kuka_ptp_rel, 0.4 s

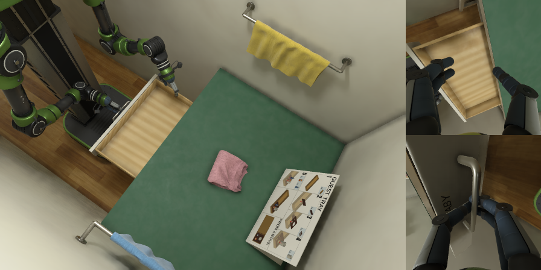R joints -98 -24 89 86 87 115, 272 -1 711, 77 17 -62, -60 -14 -79, 0, tips 0 -4 143, 12 1 144, -12 2 145. L joints -1 -4 135 14 -81 160, 489 187 942, 21 0 -98, 90 -40 19, 70, tips 0 45 145, 12 -43 147, -12 -42 147. Torso joints 588. Base. Camera 903 -353 2170, -12 32 -94, 83 55 9

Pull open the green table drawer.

R: PTP_REL {A1 -1.71, A2 -1.54, A3 2.96, A4 2.62, A5 -1.61, A6 -1.64}
R: SET_thumb({thumb_x 0.0, thumb_y 1.0, thumb_z -0.5})
L: PTP_REL {A1 0.01, A2 -0.06, A3 0.27, A4 0.00, A5 -0.14, A6 0.03}
L: GRIP(70.5)
